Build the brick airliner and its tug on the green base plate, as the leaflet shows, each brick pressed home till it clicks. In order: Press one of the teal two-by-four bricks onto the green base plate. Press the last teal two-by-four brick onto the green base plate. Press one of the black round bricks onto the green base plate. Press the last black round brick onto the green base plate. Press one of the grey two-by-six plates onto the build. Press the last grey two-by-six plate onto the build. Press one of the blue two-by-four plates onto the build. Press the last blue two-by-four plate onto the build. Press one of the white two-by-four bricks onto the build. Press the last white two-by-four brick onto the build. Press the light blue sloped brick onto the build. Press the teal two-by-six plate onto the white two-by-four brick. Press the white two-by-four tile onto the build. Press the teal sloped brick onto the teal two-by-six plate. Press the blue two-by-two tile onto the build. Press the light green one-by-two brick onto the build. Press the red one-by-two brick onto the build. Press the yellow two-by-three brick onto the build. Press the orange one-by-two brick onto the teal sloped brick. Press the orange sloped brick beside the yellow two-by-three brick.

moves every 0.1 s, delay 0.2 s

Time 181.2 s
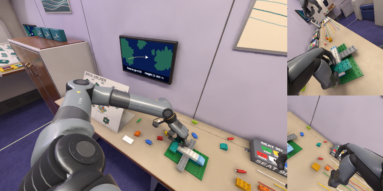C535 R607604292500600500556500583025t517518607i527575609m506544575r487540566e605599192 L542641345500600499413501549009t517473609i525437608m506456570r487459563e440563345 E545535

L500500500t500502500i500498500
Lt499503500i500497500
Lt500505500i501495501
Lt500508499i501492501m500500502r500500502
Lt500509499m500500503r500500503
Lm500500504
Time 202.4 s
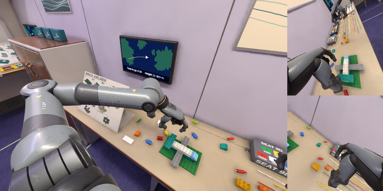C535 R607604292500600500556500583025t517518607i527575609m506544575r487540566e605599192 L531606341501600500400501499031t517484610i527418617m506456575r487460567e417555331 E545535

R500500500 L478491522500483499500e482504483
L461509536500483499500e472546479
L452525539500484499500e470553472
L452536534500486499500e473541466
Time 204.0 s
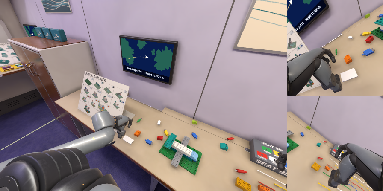C535 R607604292500600500556500583025t517518607i527575609m506544575r487540566e605599192 L472640361504600504465506407025t517483608i527425609m506456575r487460567e395588274 E545535

hold
hold
L503512499
L506524499
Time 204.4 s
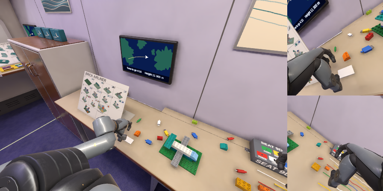C535 R607604292500600500556500583025t517518607i527575609m506544575r487540566e605599192 L471643359503600505467506406025t517483608i527425609m506456575r487460567e396590272 E545535

L504526500
L501523500
L500516500
L500510500t500498500i500503500
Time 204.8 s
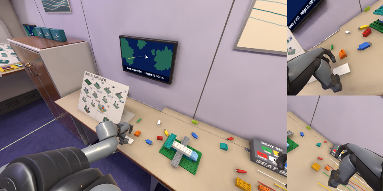C535 R607604292500600500556500583025t517518607i527575609m506544575r487540566e605599192 L473651359503600505467505406025t517483608i527425609m506456575r487460567e398594272 E545535

L500506500t500496500i500505500
L500504500i499505499
L500504501500499500500t500496501i499505500
Lt500496501i499505500
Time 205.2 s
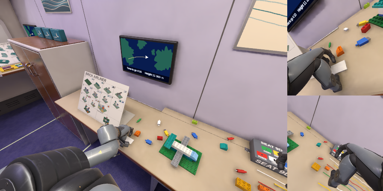C535 R607604292500600500556500583025t517518607i527575609m506544575r487540566e605599192 L473656359503600505467505406024t517482607i526427609m506456575r487460567e400597272 E545535

Li499505500
L499504501t501496501i500505500
Lt501496501i500505500
Lt500500501i500501500
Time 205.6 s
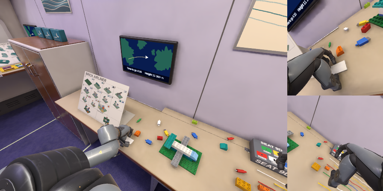C535 R607604292500600500556500583025t517518607i527575609m506544575r487540566e605599192 L473656359503600504467505406018t517480607i526434609m506456575r487460567e400597272 E545535

Lt500498500i500502499m500500499r500500499
Lt501497500i500503498m500500497r500500497
hold
L500502501i500505498m500500497r500500497
L500501501t500497499i499506497m500500497r500500497
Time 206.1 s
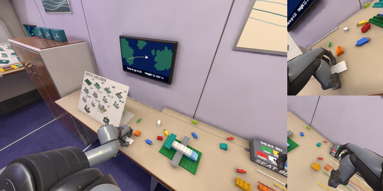C535 R607604292500600500556500583025t517518607i527575609m506544575r487540566e605599192 L473656359503600505467505406015t517477607i526435609m506456573r487460565e400597272 E545535

L500500502t500497499i499507497m500500497r500500497
hold
L500499501t500496498i499508497m500500497r500500497
L500498500
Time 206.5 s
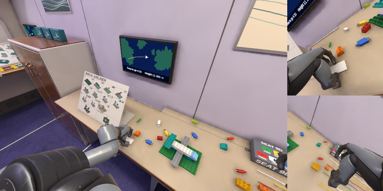C535 R607604292500600500556500583025t517518607i527575609m506544575r487540566e605599192 L473656359503600504467505406014t517476608i526434609m506456570r487460562e400597271 E545535

L500497500
L500495501m500500497r500499498
L499487509e496492512
L502478519
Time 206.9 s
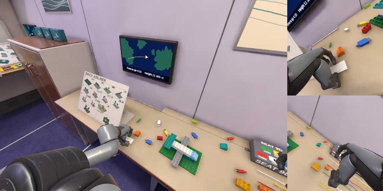C535 R607604292500600500556500583025t517518607i527575609m506544575r487540566e605599192 L473655359503600505468505406014t517476608i526435610m506456567r487460559e400596271 E545535

L518470529499501499500m500499498r500499499
L537466533499502499500
L554472524499503500500
L565482512499503500500
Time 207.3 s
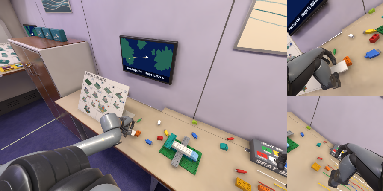C535 R607604292500600500556500583025t517518607i527575609m506544575r487540566e605599192 L478645369504600504467505406014t517476608i526435610m506456564r487458557e400595281 E545535

L569488501499503499500
L570490493499503498500
L569491483498503498500e545515538
L567492474498503499500
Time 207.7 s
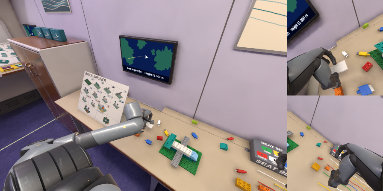C535 R607604292500600500556500583025t517518607i527575609m506544575r487540566e605599192 L506637373505600502463503407014t517476608i526434610m506455564r487458557e412600306 E545535

L560493465498503499500
L552494457499503498500
L540498452499503498500
L527502453499503499500
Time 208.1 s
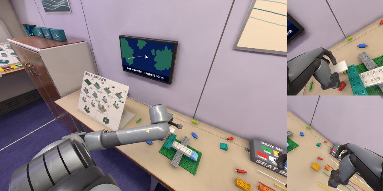C535 R607604292500600500556500583025t517518607i527575609m506544575r487540566e604599192 L534634360506600499459501409014t517476608i526434610m506455564r487458557e432607320 E545535

L513509468
L502513484
L498510495
L498504499
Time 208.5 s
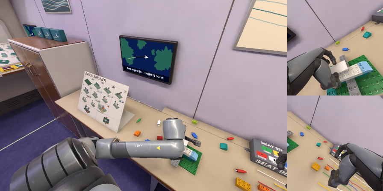C535 R607604292500600500556500583025t517518607i527575609m506544575r487540566e604599192 L544636344507600498456501410014t517476608i526434610m506455564r487458557e443614319 E545535

hold
L500500500
hold
L499504499500501500500t501497498i500507497r500499499
L498508498501501500500e495497500
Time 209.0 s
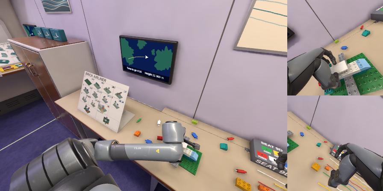C535 R607604292500600500556500583025t517518607i527575609m506544575r487540566e605599192 L544638343507600498456501410014t517476608i526434610m506455564r487458557e442614318 E545535

L498509499501501501500t501498498
L499507500i500506497
L500505500
hold
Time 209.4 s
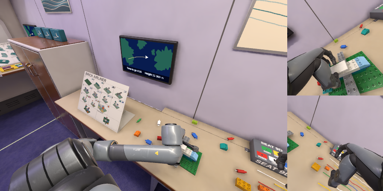C535 R607604292500600500556500583025t517518607i527575609m506544575r487540566e605599192 L543641343507600499455502411014t517476608i526434610m506455564r486457556e440614318 E545535

L500502501t500497498i499507497
L500502502i499508497
L498502502t500496498
L497502500t501496498
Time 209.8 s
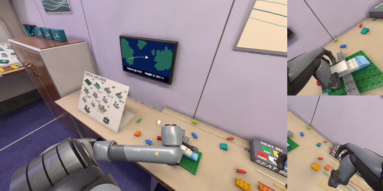C535 R607604292500600500556500583025t517518607i527575609m506544575r487540566e605599192 L543642343507600499454502411014t517476608i526434609m506455564r486457556e440614318 E545535

L498502498
L500503497
L501505499
L501507501t500495498i499510496r500500501
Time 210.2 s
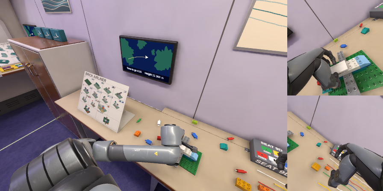C535 R607604292500600500556500583025t517518607i527575609m506544575r487540566e605599192 L543642343507600499454502411014t517475608i526434610m506455564r486457556e440614317 E545535

L500510501t501489496i499515493m500500501r500501501
L500514501t502484494i498519490
L500516501
L500517501m500500499r500500499
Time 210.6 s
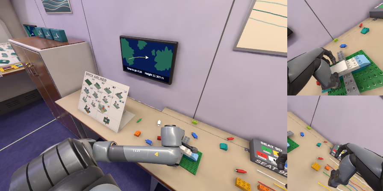C535 R607604292500600500556499583025t517518607i527575609m506544575r487540566e605599192 L543643343507600499455502411014t517476608i526434609m506455564r486457557e440614318 E545535

R502501502 L500518501r500499499
hold
hold
L500516501
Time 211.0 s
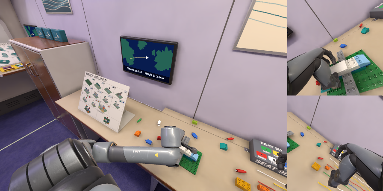C535 R607604292500600501556499583025t517518607i527575609m506544575r487540566e605600193 L544643344508600500455503411014t516476607i526434609m506455563r486457556e440614318 E545535

R503502502 L500515501t502487496i499515493
R508501496 L500511501t501496499i500505498
R516501489 L500506501t500501500i500500501
R525501478 L500503501t500502500i500499500
R531501470 L500501501t500503500i500498500
R525500473 L500499500t500503500i500497500
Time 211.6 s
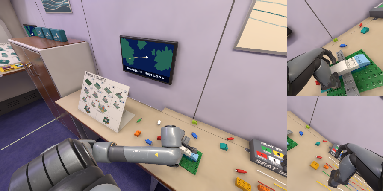C535 R610604289500600500556499583025t517518607i527575609m506544575r487540566e605599189 L543643343507600499455502411015t517476607i526434608m506455563r486457556e440614317 E545535

R515499481 L500497500t500506500i501493500m500500502r500501502
R506500491 L504490503i501493500m500500506r500501505
L511483506t501503501m500502507r500501505
L524482503500498500500m500501507r500501505
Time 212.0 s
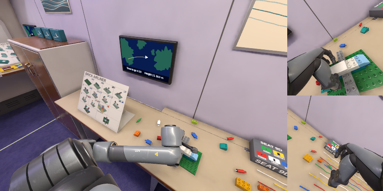C535 R620604278500600501556499583025t517518607i527575609m506544575r487540566e601598177 L543643343506600498454501411020t516480607i526430609m506455564r486457557e440614317 E545535

R501500500 L538487500500496501500m500500506r500501505
L550495500500495501500r500501504e557502511
L556501502501494502500r500501503e561498509
L557504504501493502500m500500501r500501502
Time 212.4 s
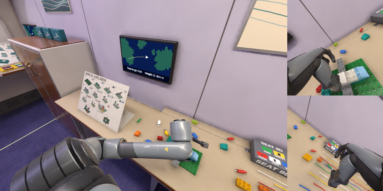C535 R620604277500600500556500583025t517518607i527575609m506544575r487540566e602598176 L553636344506600498457501410025t517483608i527425609m506457572r487459563e453615321 E545535

L558505504500493501500m500500501
L558506504500494501500
L557506504501494501500
L555506504501494501500
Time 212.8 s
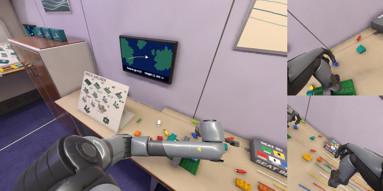C535 R620604277500600500556500583025t517518607i527575609m506544575r487540566e601598176 L578637346503600499466500406026t517483608i527425609m506456574r487460566e480613323 E545535

L550507504500495500500
L534508503
L518508502
L507506502501500499500
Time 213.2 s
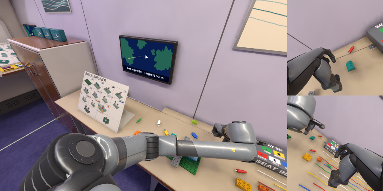C535 R620604277500600500556500583025t517518607i527575609m506544575r487540566e601598176 L601640347500600500474500403026t517483608i527425609m506456575r487460566e505604318 E545535

L502502501
hold
R500500500
hold
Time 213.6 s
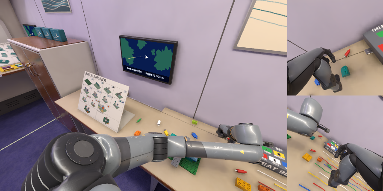C535 R620604277500600500556500583025t517518607i527575609m506544575r487540566e602598176 L607642348500600500475500403026t517483608i527425609m506456575r487460567e510602316 E545535

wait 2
L499501500
hold
L500500500
hold
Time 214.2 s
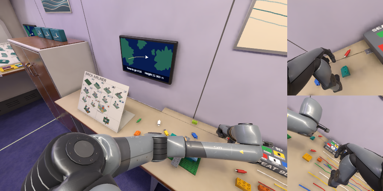C535 R620604277500600500556500583025t517518607i527575609m506544575r487540566e601598176 L606643348501600500475501403026t517483608i527425609m506456575r487460567e509602316 E545535

hold
L504512498
L508525497500499500500
L507527498e507498494
L503522499500500500500t500497500i500502500
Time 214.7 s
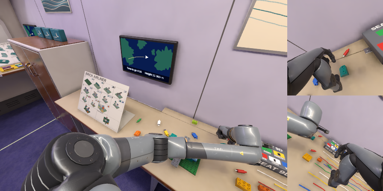C535 R620604277500600500556500583025t517518607i527575609m506544575r487540566e602598176 L608646348501600500475500403026t517483608i527425609m506456575r487460567e510602315 E545535

L499516501t500495500i500505500
L499510500t500495500
L500505500i500505500
Lt500498500i500505500
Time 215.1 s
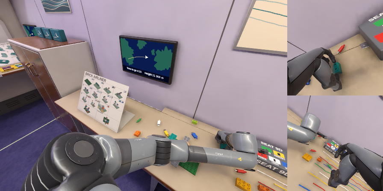C535 R620604277500600500556500583025t517518607i527575609m506544575r487540566e601598176 L609655347500600500475500403021t517480608i526428609m506456575r487460567e512602313 E545535

Lt500498500i500505500
Lt500499500i500502500
Lt501496498i500505498m500500499r500500499
Lt501489496i499511495m500500497r500500497
Lt502483494i499516492
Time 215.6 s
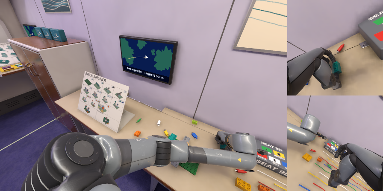C535 R620604277500600500556500583025t517518607i527575609m506544575r487540566e601598176 L609656347500600500475500403016t517477608i526433609m506456575r487460567e512602313 E545535

Li499515492m500500497r500500497
Lt502482494i498518492m500500497r500500497
Lm500500497r500500497
Lm500500497r500500497
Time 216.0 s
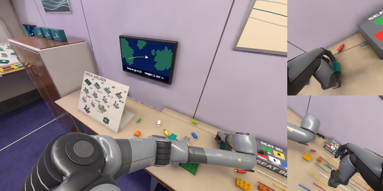C535 R620604277500600500556500583025t517518607i527575609m506544575r487540566e601598176 L609656347500600500475500403015t517476607i526434608m506456572r487460564e512602313 E545535

Lt503482493i499518490m500500497r500500497e499494509
L500500499e498486518
Lm500500497r500499498e499482521
Le500479519
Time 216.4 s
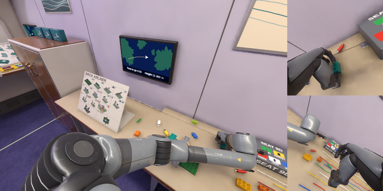C535 R620604277500600500556500583025t517518607i527575609m506544575r487540566e601598176 L609656347501600500475501403014t516476608i526434609m506456568r487460560e512601314 E545535

Lm500500497r500499499e502477518
Le503476516
Lm500499498r500499499e504475514
Le506473511
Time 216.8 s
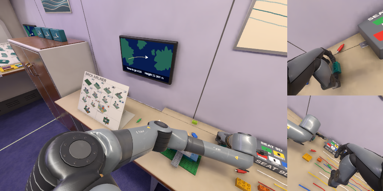C535 R620604277500600500556500583025t517518607i527575609m506544575r487540566e601598176 L609656347501600501475501403014t516476608i526434609m506456565r487459558e512593323 E545535

Le507472509
Le507478505
hold
hold
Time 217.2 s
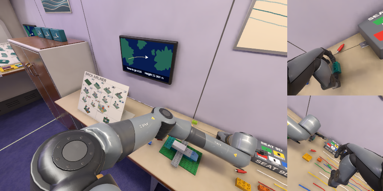C535 R620604277500600500556500583025t517518607i527575609m506544575r487540566e601598176 L609656347501600501475501403015t516476608i526434609m506455563r487458557e514581328 E545535

hold
L499498500
L499490500
L497482500500502500500e493486511
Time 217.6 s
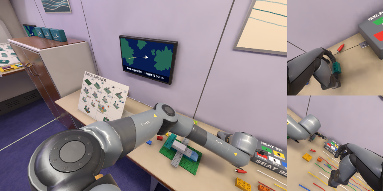C535 R620604277500600500556500583025t517518607i527575609m506544575r487540566e601598176 L609656347501600500475501403015t516476608i526434609m506455563r487458557e515579328 E545535

L487478500500513500500e478482525
L475479501500524500500e461482535
L470485501500529500500e452481534
L471490500499531500500
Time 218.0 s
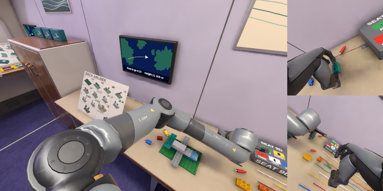C535 R620604277500600500556500583025t517518607i527575609m506544575r487540566e601598176 L606649347501600501468501405015t516476608i526434609m506455563r487458557e510574334 E545535

L475493500499531501500
L477495500500532501500
L477496500500532500500e466483512
L478496500499531500500e471480509
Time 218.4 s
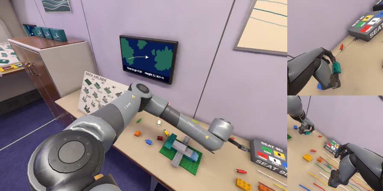C535 R620604277500600500556500583025t517518607i527575609m506544575r487540566e602598176 L594644347500600500430500429015t516476608i526434609m506455563r487458557e491567346 E545535

Re500499499 L479496500499531500500e476479506
L480497500500531500500e482475504
L482497500500530500500
L483498500499528501500
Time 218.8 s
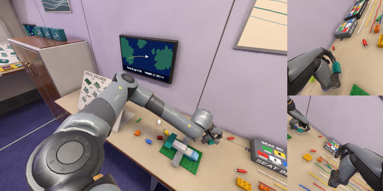C535 R620604277500600500556500583025t517518607i527575609m506544575r487540566e602598176 L585642347500600500405500469015t516476608i526434609m506455563r487458557e478558350 E545535

L485496501499525501500e504470497
L486496501500522500500e498488499
L486498499500522500500e490508502
L485498499500525501500e485520503
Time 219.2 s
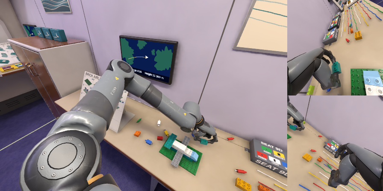C535 R620604277500600500556500583025t517518607i527575609m506544575r487540566e601598176 L577641348500600499400500510015t516476608i526434609m506455563r487458557e477546349 E545535

L482497500500529501500t505482493r500499499e489523503
L481496500500531501500e491519501
L481496500499532500500e498515501
L480496500499532501500
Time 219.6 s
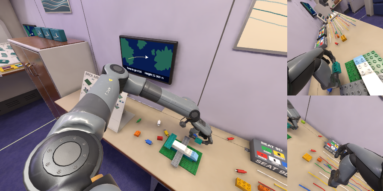C535 R620604277500600500556500583025t517518607i527575609m506544575r487540566e602598176 L571640348500600500411500545015t516476608i526434609m506455563r487458557e471552350 E545535

L480497500500532501500
L479497500500532501500
L478497500500532501500
L477497501500531501500e507501500
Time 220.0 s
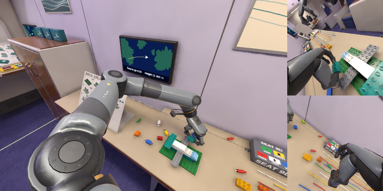C535 R620604277500600500556500583025t517518607i527575609m506544575r487540566e601598176 L562638348500600500441501581015t518476608i526434609m506455563r486457556e471557350 E545535

Re500499500 L477497501501531501500e508498499
L475496501501532501500e504497500
L473496500501532501500
L470498500501530502500
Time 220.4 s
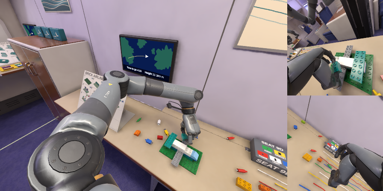C535 R620604277500600500556500583025t517518607i527575609m506544575r487540566e602598176 L553636348501600500484500599015t518476608i526434609m506455563r486457556e473557350 E545535

L469497501501529502500
L473502501500521502500
L482507501500509501500
L491507501
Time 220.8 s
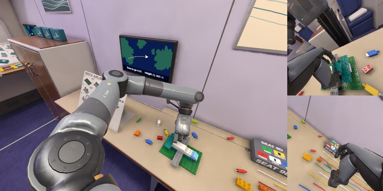C535 R620604277500600500556500583025t517518607i527575609m506544575r487540566e602598176 L540635347500600500529500596015t518476608i526434609m506455563r486457556e471556350 E545535

hold
hold
hold
L502504499500504501500
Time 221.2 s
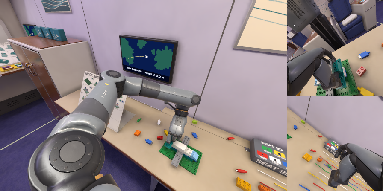C535 R620604277500600500556500583025t517518607i527575609m506544575r487540566e602598176 L535637348500600500537500593015t518476608i526434609m506455563r486457556e469557350 E545535

L503508498500506501500
L502509498500505501500
L500507499e504499500
Re499498499 L499503500t502482493i499518489e502498500
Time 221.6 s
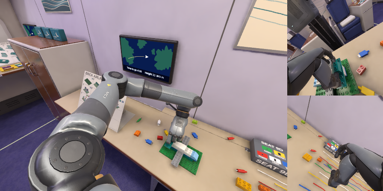C535 R620604277500600500556500583025t517518607i527575609m506544575r487540566e602598176 L536638347499600500541501591015t518476608i526434609m506455563r486457556e472558350 E545535

L499501501
L499502500
L499502499
L501502498
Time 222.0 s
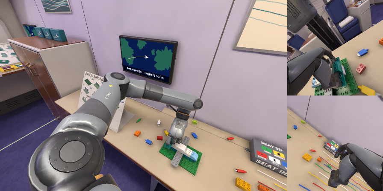C535 R620604277500600500556500583025t517518607i527575609m506544575r487540566e602598176 L536641347498600500543501590015t518476608i526434609m506455563r486457556e473559350 E545535

L502502499
L502502501
L501502502
L500504502
